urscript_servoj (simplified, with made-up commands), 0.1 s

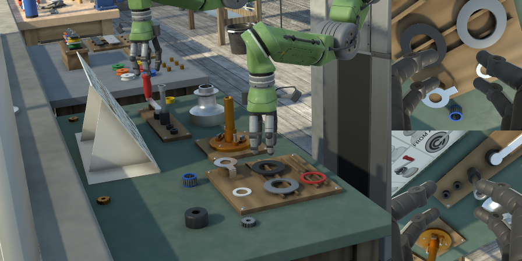R joints 12 0 73 36 128 138 -96, 543 -296 203, 0 1 -100, -86 -51 0, 43, tips 18 -29 147, 18 30 147, -18 29 147, -18 -30 147. L joints 6 31 -2 78 128 137 -18, 581 252 110, 0 0 -100, 77 64 0, 42, tips 18 29 147, 18 -29 147, -18 -29 147, -18 29 147. Torso joints 814. Base. Camera 1571 1319 686, -56 -76 -34, -79 61 -7
right: servoj([0.2160, -0.0076, 1.2726, 0.6204, 2.2302, 2.4168, -1.6746])
right: rq_move(168)
right: set_thumb([0.018, -0.029, 0.147])
right: set_index([0.018, 0.030, 0.147])
right: set_middle([-0.018, 0.029, 0.147])
right: set_ring([-0.018, -0.030, 0.147])
left: servoj([0.1094, 0.5394, -0.0321, 1.3677, 2.2408, 2.3910, -0.3188])
left: rq_move(169)
left: set_thumb([0.018, 0.029, 0.147])
left: set_index([0.018, -0.029, 0.147])
left: set_middle([-0.018, -0.029, 0.147])
left: set_ring([-0.018, 0.029, 0.147])
set_torso([0.814])
set_base([0.000, 0.000, 0.0000])

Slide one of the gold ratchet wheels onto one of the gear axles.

right: servoj([0.3390, 0.0622, 1.1692, 0.6533, 2.2352, 2.4020, -1.4572])
left: servoj([0.1090, 0.5393, -0.0319, 1.3678, 2.2394, 2.3920, -0.3192])
left: set_ring([-0.018, 0.030, 0.147])
